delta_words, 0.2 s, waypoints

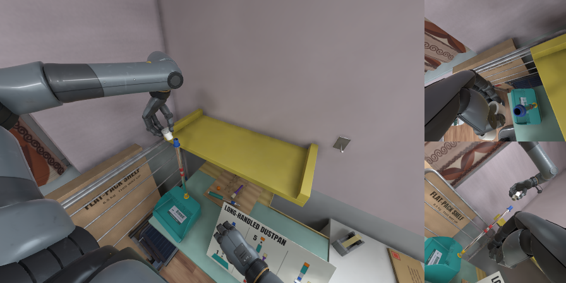R 26 552 196, -29 74 61, -53 -65 54, 0, tips 15 42 122, 24 52 125, 6 52 125, -13 51 121. L -176 314 476, 32 94 -14, 93 -34 -15, 22, tips 17 -27 123, 25 -63 125, 6 -67 124, -14 -60 121. Head 29 38. Camera 1698, 0 62 79, 100 0 0

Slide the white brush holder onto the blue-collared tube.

R right 1 tipaway 0t501501500i500499500m500498499r500500500 L right 14 down 2 away 16 tipnear 3 ccw 7 tipleft 9 close 15t502485496i499509497m500506498r500500500
